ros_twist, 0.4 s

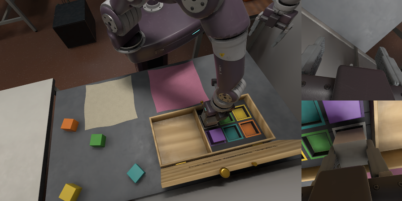R 435 -49 860, -1 0 -100, -35 -94 0, 50. L 304 326 977, 0 0 -100, -99 -16 0, 94. Base. Camera 530 -333 1475, -44 17 -88, 53 84 -10

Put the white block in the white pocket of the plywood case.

right_twist: {linear: {x: -0.002, y: 0.000, z: -0.025}, angular: {x: 0.02, y: 0.01, z: 0.00}}
right_gripper: {position: 0.040}
left_twist: {linear: {x: 0.000, y: 0.000, z: 0.000}, angular: {x: 0.00, y: 0.00, z: 0.00}}
left_gripper: {position: 0.094}
cmd_vel: {linear: {x: 0.000, y: 0.000}, angular: {z: 0.000}}
